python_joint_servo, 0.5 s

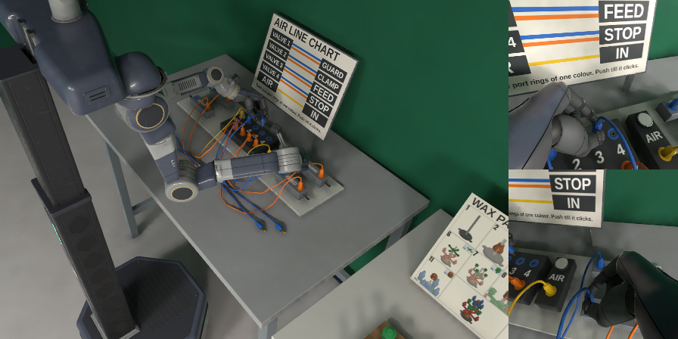R joints 7 17 22 79 37 -76 -13, 522 -229 950, -2 61 -79, 99 -9 -10, 3, tips 15 35 124, 16 60 125, 7 45 63, -11 43 56, -22 42 51. L joints -30 28 31 65 23 -52 3, 595 -16 954, -2 -63 -78, -100 1 2, 2, tips 15 -35 124, 15 -60 126, 7 -44 66, -10 -42 59, -22 -41 54. Torso joints 746. Base. Camera -237 -1024 1980, 45 56 -70, 79 -61 1
right.servo_j([0.124, 0.297, 0.388, 1.374, 0.640, -1.328, -0.231])
right.gripper.move(0.003)
right.move_thumb(0.015, 0.035, 0.124)
right.move_index(0.016, 0.060, 0.125)
right.move_middle(0.007, 0.045, 0.063)
right.move_ring(-0.011, 0.043, 0.056)
right.move_little(-0.022, 0.042, 0.051)
left.servo_j([-0.532, 0.489, 0.536, 1.130, 0.407, -0.903, 0.049])
left.gripper.move(0.002)
left.move_thumb(0.015, -0.035, 0.124)
left.move_index(0.015, -0.060, 0.126)
left.move_middle(0.007, -0.044, 0.066)
left.move_ring(-0.010, -0.042, 0.059)
left.move_little(-0.022, -0.041, 0.054)
torso.move(0.746)
base.move(0.000, 0.000, 0.000)

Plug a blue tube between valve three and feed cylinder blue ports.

right.servo_j([0.124, 0.287, 0.390, 1.308, 0.657, -1.266, -0.281])
right.gripper.move(0.000)
right.move_thumb(0.016, 0.044, 0.121)
right.move_index(0.017, 0.049, 0.122)
left.servo_j([-0.520, 0.483, 0.536, 1.042, 0.448, -0.819, -0.013])
left.gripper.move(0.000)
left.move_thumb(0.016, -0.041, 0.122)
left.move_index(0.016, -0.054, 0.124)
left.move_little(-0.022, -0.040, 0.054)
